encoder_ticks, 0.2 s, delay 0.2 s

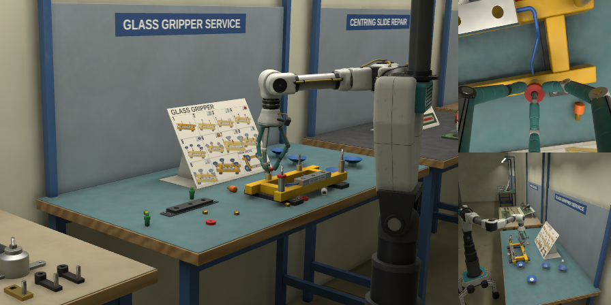R joints 89 75 -91 110 87 -87 3, 510 -448 87, 0 0 -100, 84 54 0, 26, tips 0 -19 199, 16 9 199, -17 10 199. Torso joints 381. Base. Camera -242 1658 618, 38 -90 -21, -92 -40 2
3058,2896,1009,3296,3043,1060,2080,26,0,-19,199,16,9,199,-17,10,199,381,0,0,2048

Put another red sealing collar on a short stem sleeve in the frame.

3045,2896,1005,3295,3034,1076,2080,29,0,-21,199,18,10,199,-18,10,199,381,0,0,2048
